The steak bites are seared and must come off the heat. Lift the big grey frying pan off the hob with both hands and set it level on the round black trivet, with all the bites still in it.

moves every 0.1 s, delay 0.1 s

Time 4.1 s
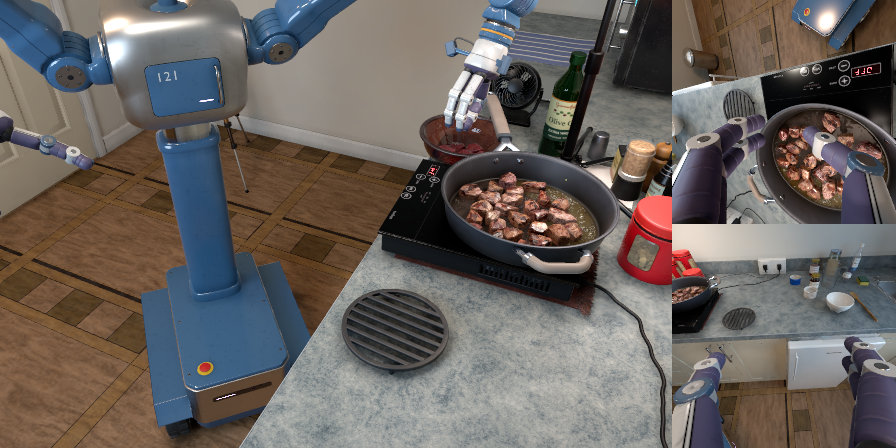C538 R402603403576552461456497410126t500425646i512574647m488574647e327547502 L560623486469590469555543571042t500530646i512471647m488471647e525563572

L518509526507515490500
L518509527507515491500
L518508527508515492500
L518508527509515493500
L518507528510516493500
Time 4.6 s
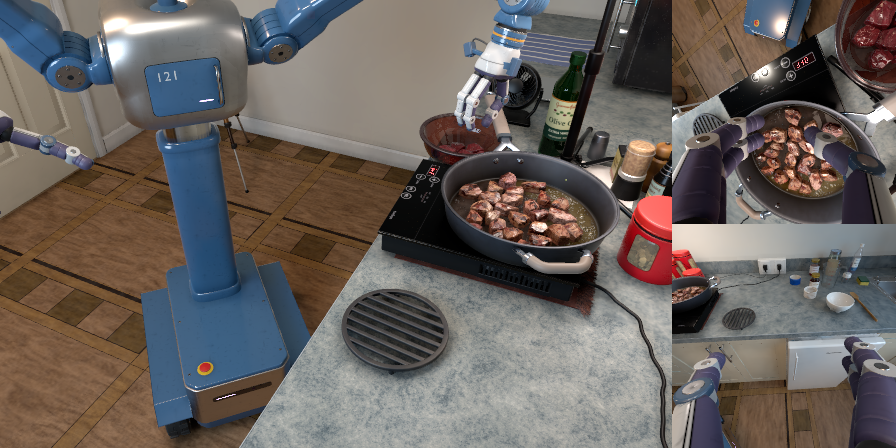C538 R402603403576552461456497410126t500425646i512574647m488574647e327547502 L570628498478597488579525556044t500531646i512471647m488471647e527565570

L516507528510515494500
L515506528511514494500
L515506528512514495500
L515504528513515496500
L514504528514514497500
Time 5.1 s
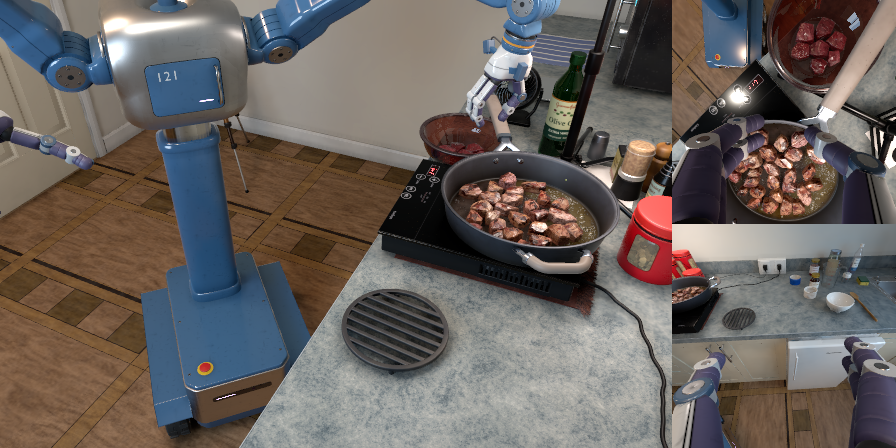C538 R402603403576552461456497410126t500425646i512574647m488574647e327547503 L580631511487598512593508535044t500531646i512471647m488471647e528567566

L513504527514513498500
L512504527515513499500
L511503527515512500500
L510502527515512501500
L509501525515511501500
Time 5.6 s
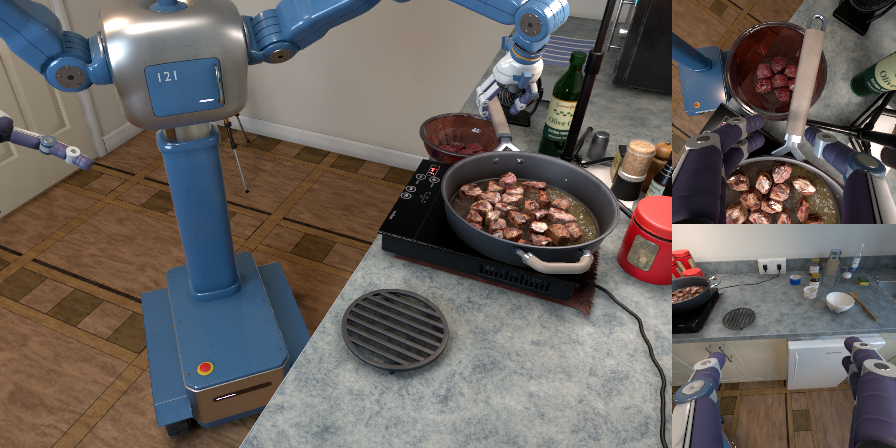C538 R402603403576552461456497410126t500425646i512574647m488574647e327547503 L588634522494592538599501512044t500531646i512471647m488471647e528571559

L506500521512508501500
L502500516509505501500
L499499512505503500500
hold
hold
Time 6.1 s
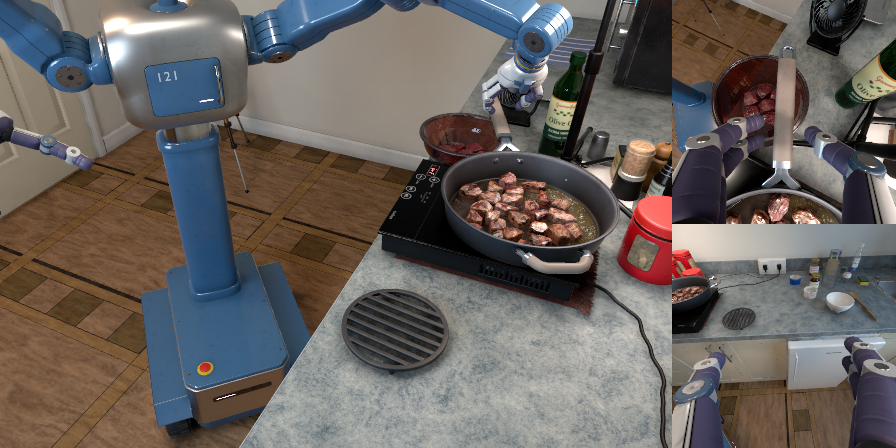C538 R402603403576552461456497410126t500425646i512574647m488574647e327547503 L591634529499585553600502500044t500531646i512471647m488471647e529575555

hold
hold
R498499502
hold
L496498507
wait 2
L496499507
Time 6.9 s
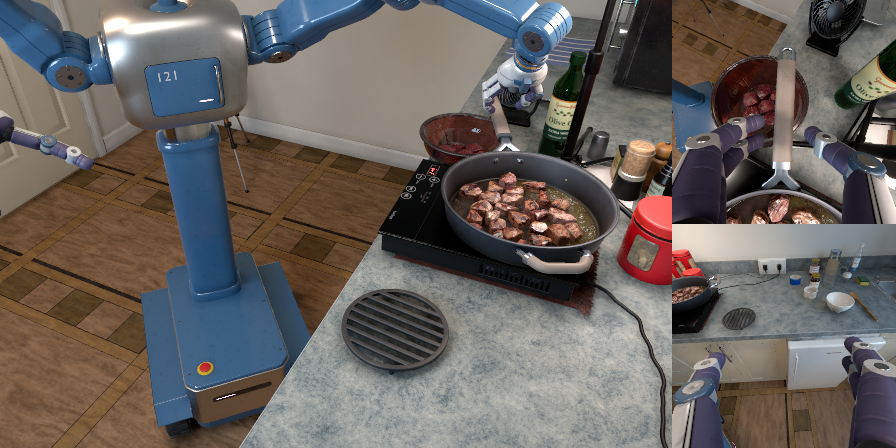C538 R402603403576552461456497410126t500425646i512574647m488574647e327547503 L591634529499585552600502500044t500531646i512471647m488471647e529575555

hold
L496500507
L495503508
L495508509
L495514511
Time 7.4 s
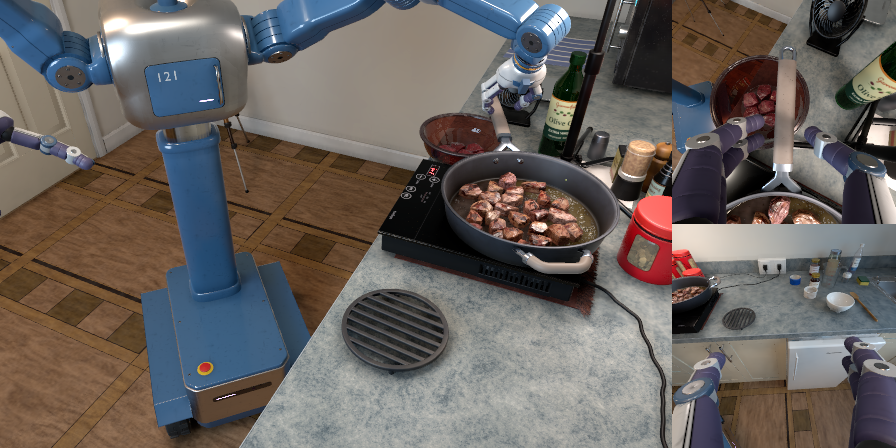C538 R402603403576552461456497410126t500425646i512574647m488574647e327547503 L591635530499585553600502500044t500531646i512471647m488471647e529575556

L496518511
L496519512
L497518511t500494500i500506500m500506500
L497512509
L497507508i500506500m500506500
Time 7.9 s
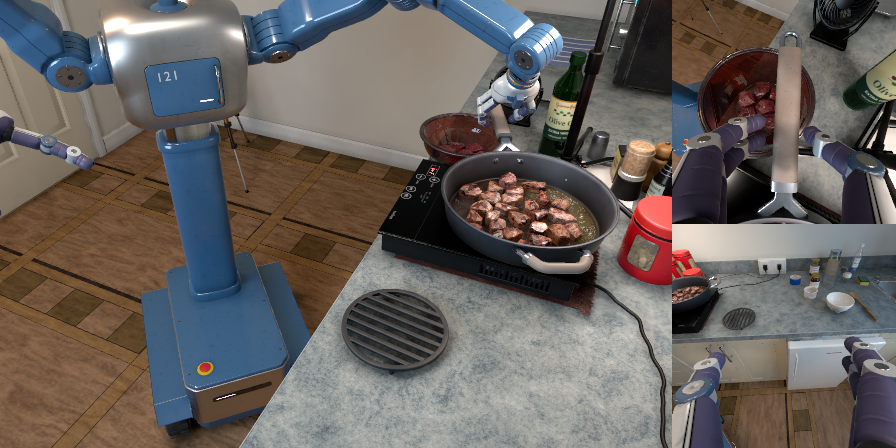C538 R402603403576552461456497410126t500425646i512574647m488574647e327547503 L591644532499585553600502500039t500529646i512473647m488473647e531576559

Lt500494500i500506500m500506500
L497499506t500494500i500506500m500506500
Lt500499500i500506500m500506500
Li500506500m500506500
Lt500501499i500501499m500506499
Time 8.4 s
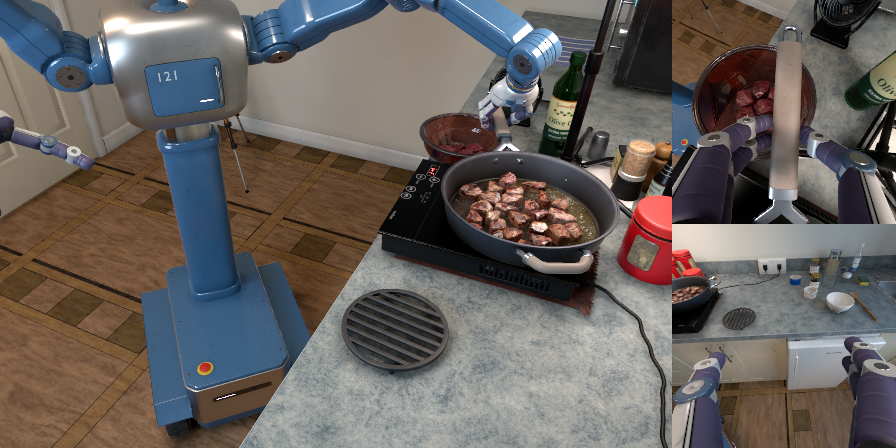C538 R402603403576552461456497410126t500425646i512574647m488574647e327547503 L591646533499585552600502500026t500524646i512480647m488482647e532577560

L496498505500498500500i500500499m500506499
L496499506501495500500t500489497i500507498m500506498
L493499505501492500500t500475491i500518494m500515494
L482499505500488500500t500465483i500525489m500523489
L470498504500483500500t500465482i500526488m500525487
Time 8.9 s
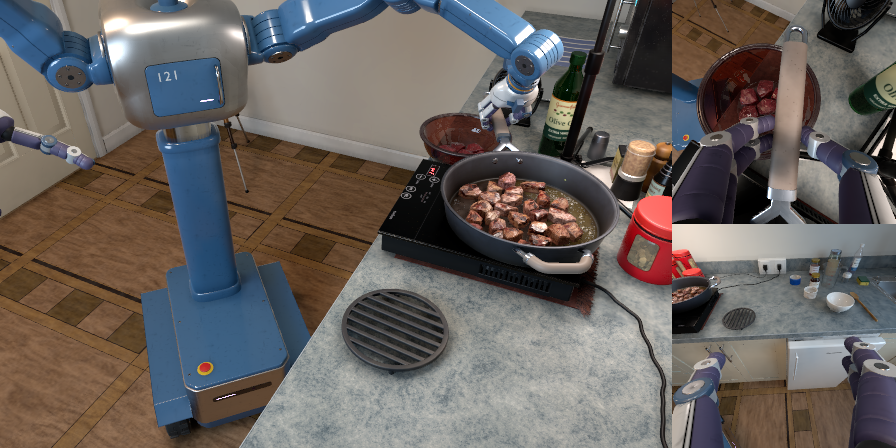C538 R402603403576552461456497410126t500425646i512574647m488574647e327547503 L589646532495585553600502507022t500523645i512484646m488485647e532577559

L460498503500481500500m500526487
L456498500500481500500
L454497497500481500500
L456497495501481500500
L456497493500480500500
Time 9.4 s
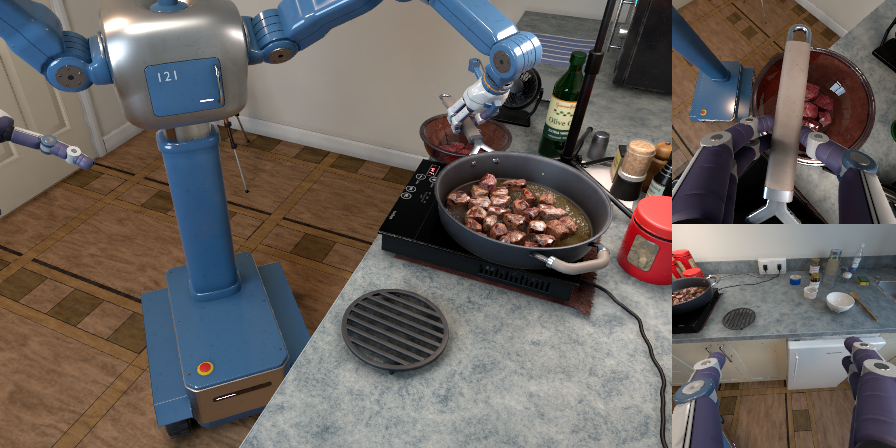C538 R402603403576552461456497410126t500425646i512574647m488574647e327547503 L569646529480585549593502536021t500522645i512484646m488484647e531573565

L456497491500480500500
L457497488500480500500
L458498486500480500500
L460498483500481500500
L461497481500480500500
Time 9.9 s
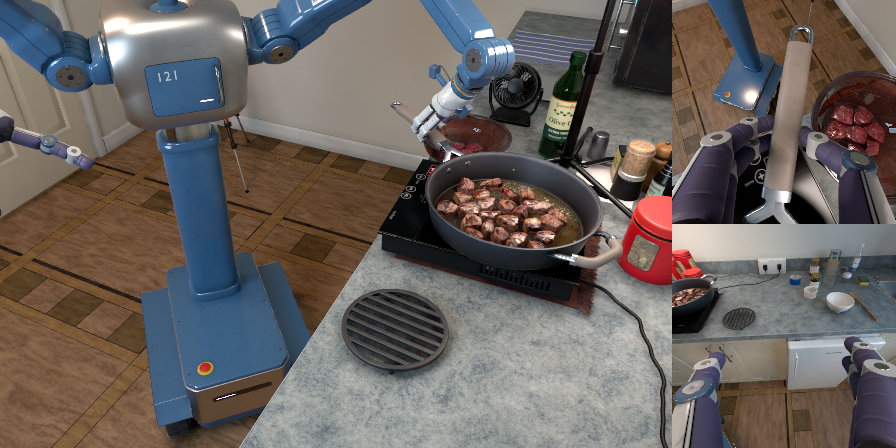C538 R402603403576552461456497410126t500425646i512574647m488574647e327547503 L548647521465585540577501564021t500522645i512484646m488484647e528568568

L462497478500480500500
L463498477499480500500
L465498475499481499500
L467497474499481499500t500468484i500527487m500527486
L468497471500481500500
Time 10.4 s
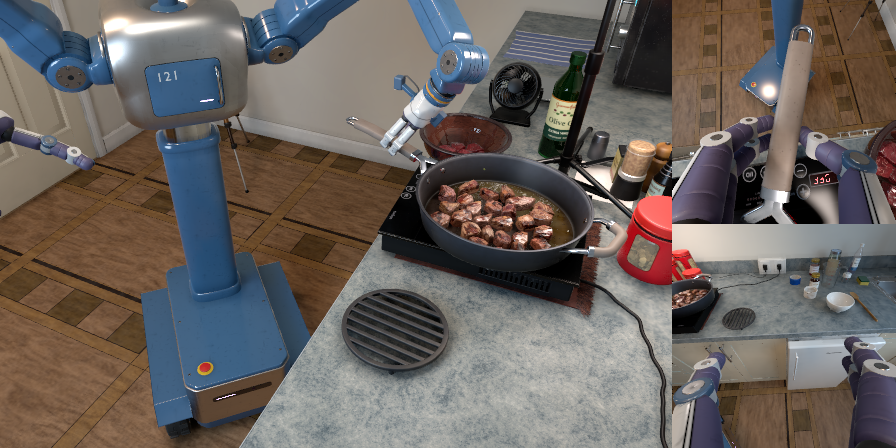C538 R402603403576552461456497410126t500425646i512574647m488574647e327547503 L529647507455585528554501584020t500521644i512483646m488484647e524563564

L470497469499481500500
L472497468499482500500
L476497471499483500500
L483497479499487500500
L490497486499491499500
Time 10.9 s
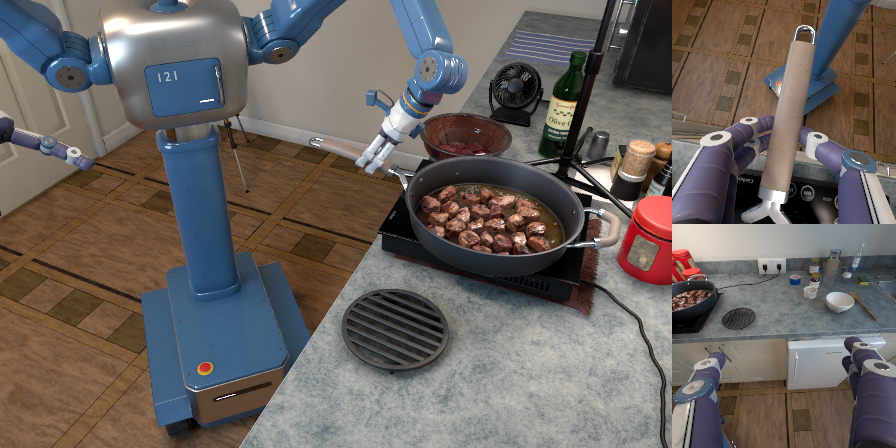C538 R402604402576552461456497410126t500425646i512574647m488574647e327547503 L515647491449585515528500596020t500521644i512483646m488484647e516558554

L496497495499495499500
Lt500469485m500528485
hold
hold
hold
hold
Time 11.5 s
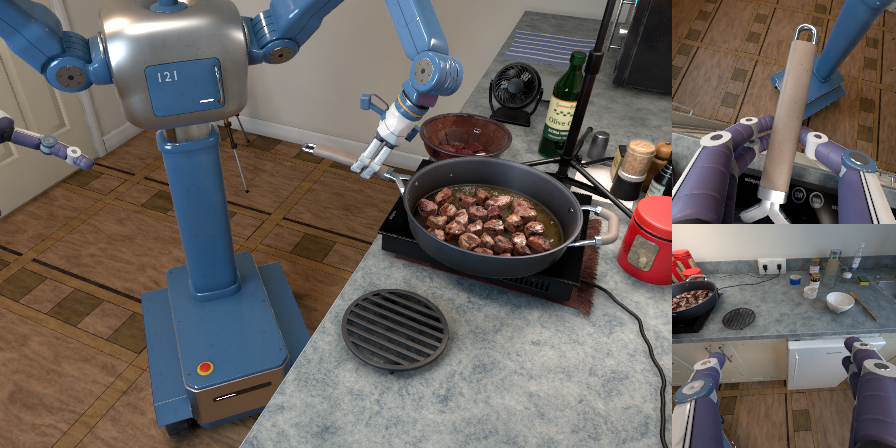C538 R402603403576552461456497410126t500425646i512574647m488574647e327547503 L513647487449585512523501597020t500521644i512483646m488484647e514557551

L501495503
L501494504
hold
hold
L500496502499498500500
L497496497499495500500
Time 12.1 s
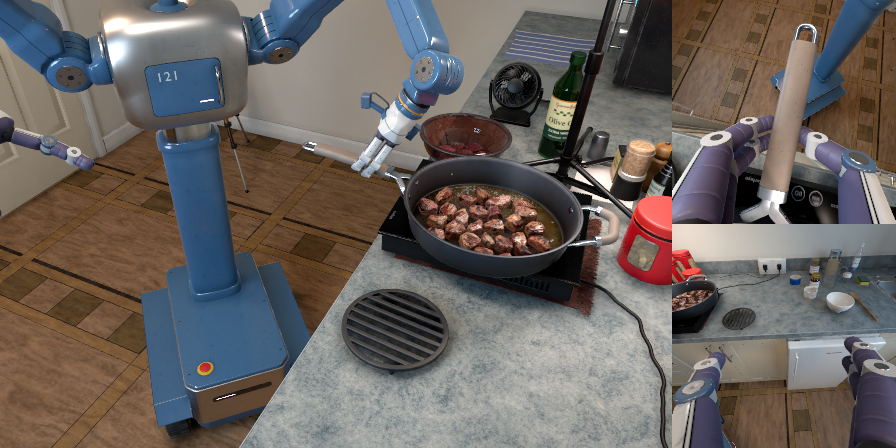C538 R402603403576552461456497410126t500425646i512574647m488574647e327547503 L513646488449585512523501597020t500521644i512483646m488484647e514557552

L493497490499492500500
L488497479500488499500t500470486i500528486
L484497469500483499500
L483496464499481499500
L484497463499481500500
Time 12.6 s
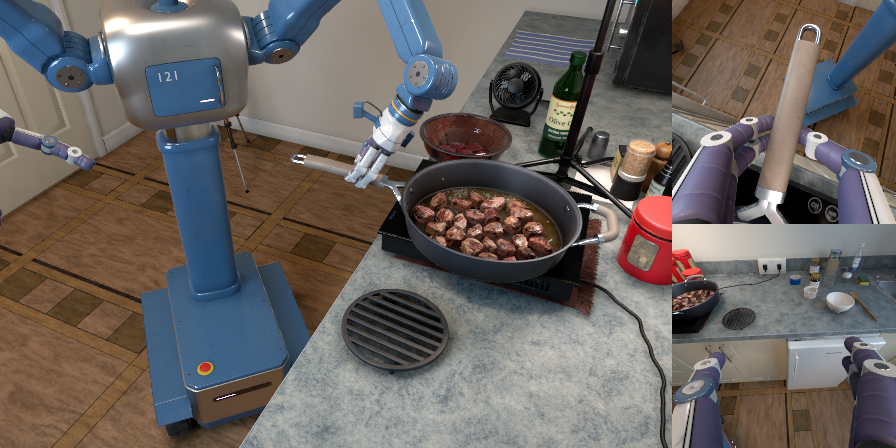C538 R402604402576552461456497410126t500425646i512574647m488574647e327547503 L509646476448585503506500600020t500520644i512484646m488484647e510556546

L487496461499480500500
L489497460499480500500
L492497460499480500500
L494497460499480500500
L497496459499479499500
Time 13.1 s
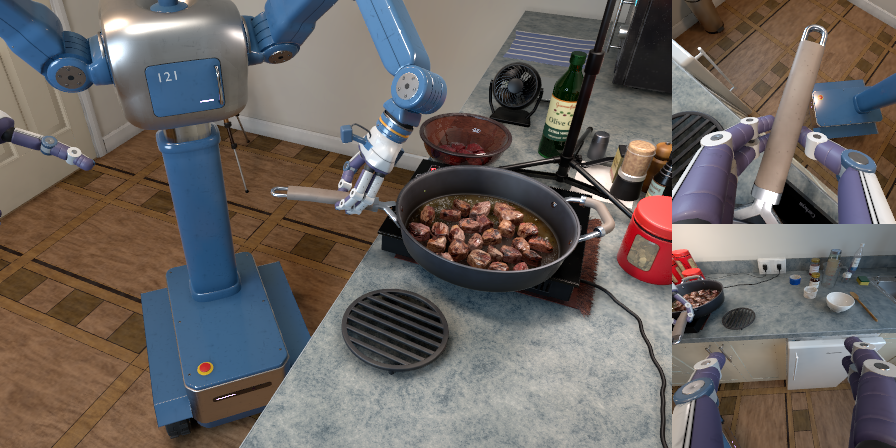C538 R402604402576552461456497410126t500425646i512574647m488574647e327547503 L504647454449585487476500597019t500520644i512484646m488484647e502558534

L499495460499479499500
L502495462499480500500
L504495465499481500500t500472487m500529484
L505496474499485499500
L504495485499489499500t500483493i500518491m500517492
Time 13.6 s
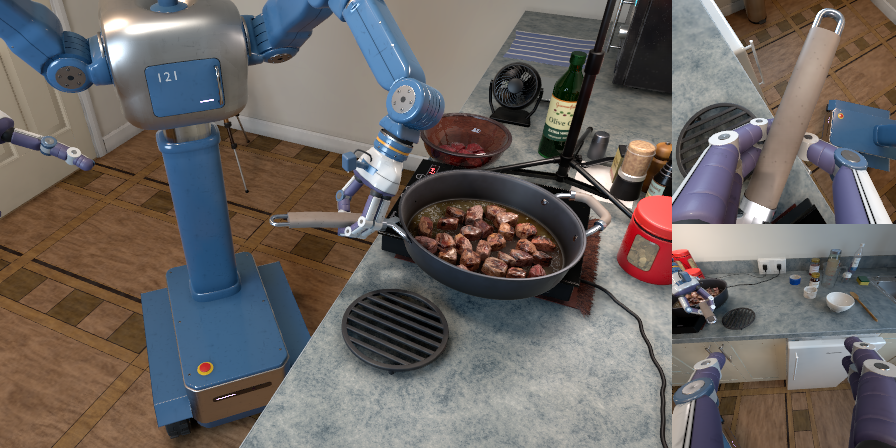C538 R402604402576552461456497410126t500425646i512574647m488574647e327547503 L505647433456585472447500585000t500506639i512499640m488498640e497566523

L502496495i500511496
Li500512495m500516493
Lt500484493i500514493m500518492
Lt500483492i500516491m500518491
L499496506i500516491
L498496511499500500500t500482491i500517490m500519490
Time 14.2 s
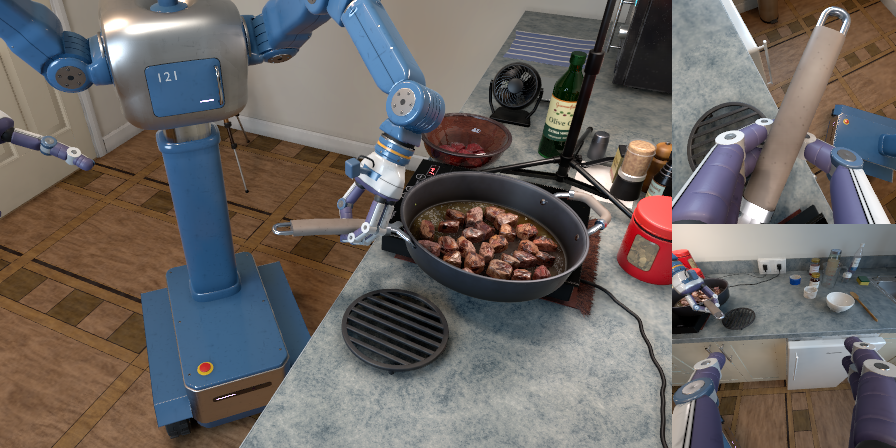C538 R402604402576552461456497410126t500425646i512574647m488574647e327547503 L506647429458585470443501582000t500506641i512500641m488498642e496568521

L496497518499503500500m500519491
L494498526500505499500i500517489
L493499531500506499500i500518489m500518491
L492499534500507499500
L492500536500508499500t500480489i500514493m500520489
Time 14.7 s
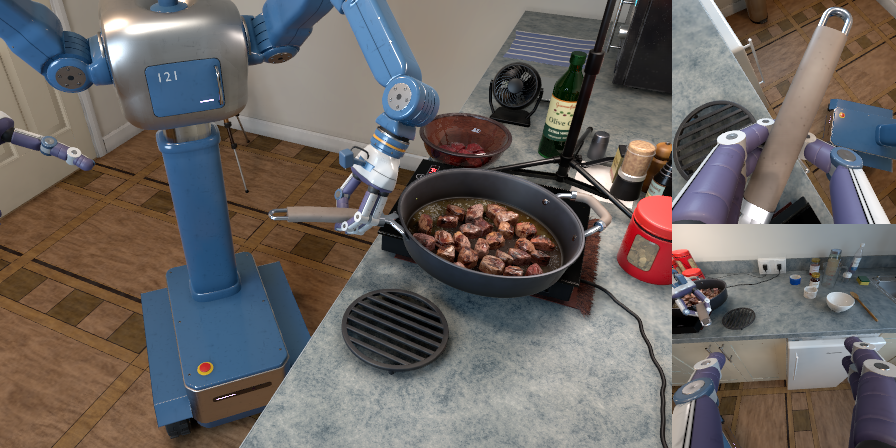C538 R402604402576552461456497410126t500425646i512574647m488574647e327547503 L504647437456585472449502586000t500507642i512502641m488499642e497562526

L491501537501509498500t500480489i500515491m500518490
L491502537501510498500i500516490m500517491
L491502535501509498500i500517489
L492502532501507498500t500480489
L494502523501505499500
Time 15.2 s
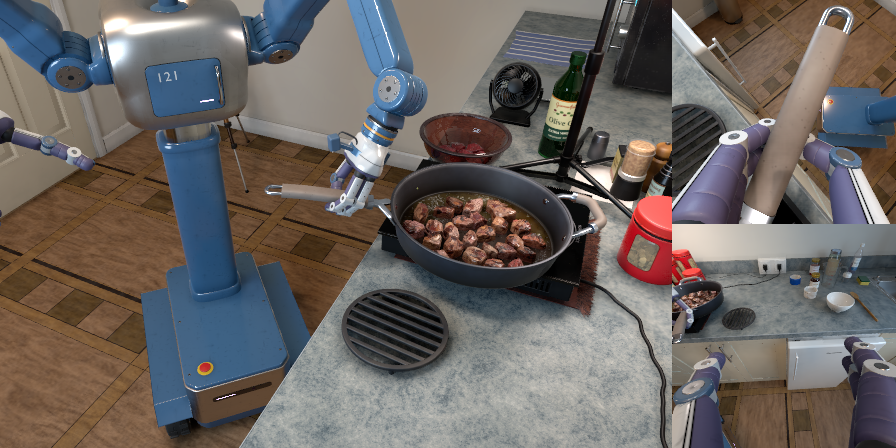C538 R402604402576552461456497410126t500425646i512574647m488574647e327547503 L499650456454586480466503594000t500506642i512503641m488500642e499555536

L496502514501502499500i500517488
L497501507i500518488m500517491
L498499504
Li500518487
L499497504500499499500i500518487m500517491
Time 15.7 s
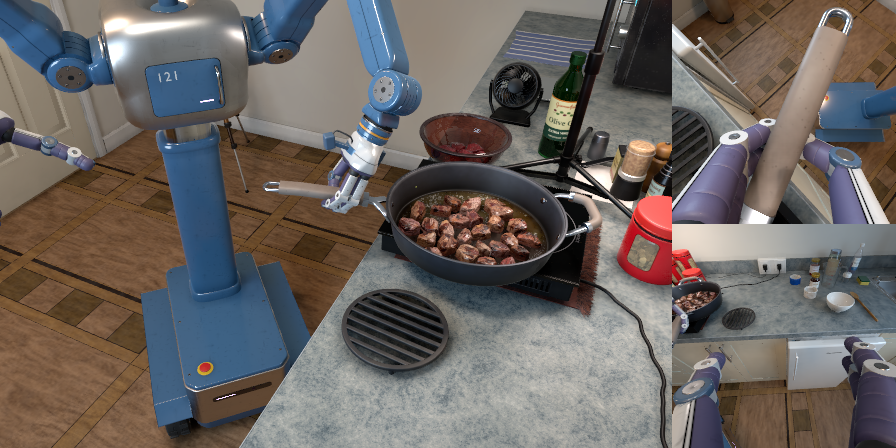C538 R402604402576552461456497410126t500425646i512574647m488574647e327547503 L498652460454587482470503595000t500506642i512504641m488500642e499554538

hold
Li500519487m500516492
L500496503501500500500t500484492i500515490m500512494
L501496503501503500500t500495498i500505497m500504498
L501496503501507500500t500501500i500499500m500499500
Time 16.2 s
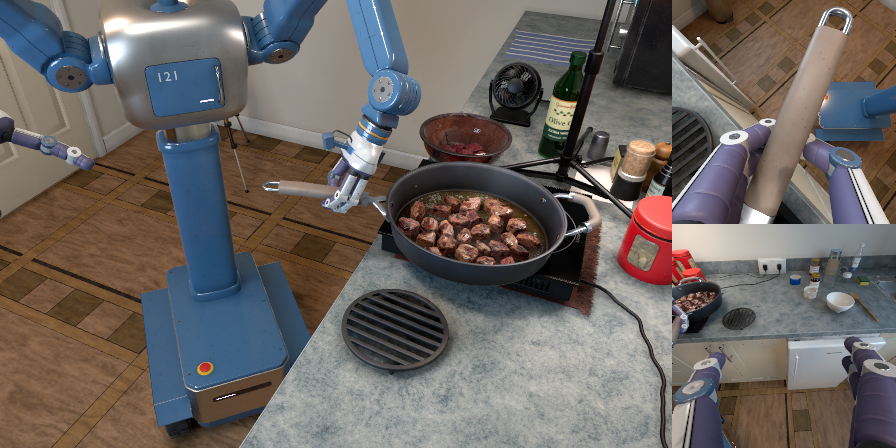C538 R402603403576552461456497410126t500425646i512574647m488574647e327547503 L498652461454587483471503596000t500507643i512504641m488500643e499554538

L503495503500511501500t500503500i500497500m500497500
L504495503500514502500t500504500i500496500m500495500
L504495503501515502500t500519501i500478502m500477502
L504496503501515502500t500522501i500472502m500476503
L503496503501514502500t500519501i500471502m500481503
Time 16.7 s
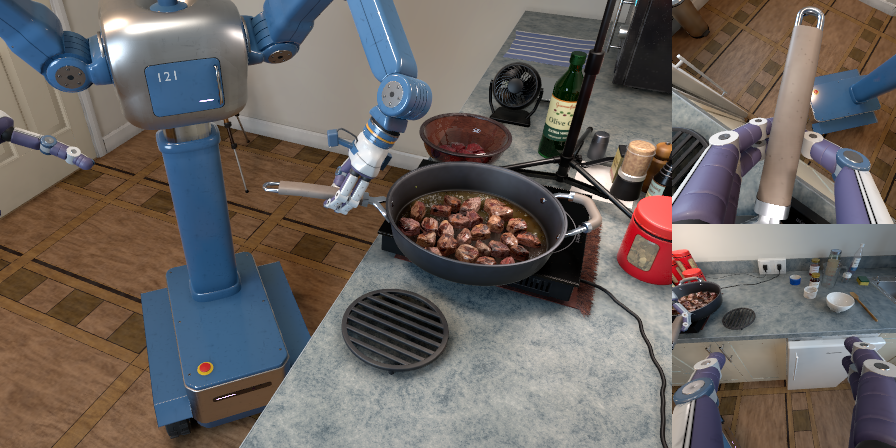C538 R402603403576552461456497410126t500425646i512574647m488574647e327547503 L499651461449586495493502600014t500520644i512489644m488487644e500557534

L502497503500511501500t500504501i500486502
L501496502500506501500i500498502
L500496502i500504501
L500495503500500500500t500498500
L500493503
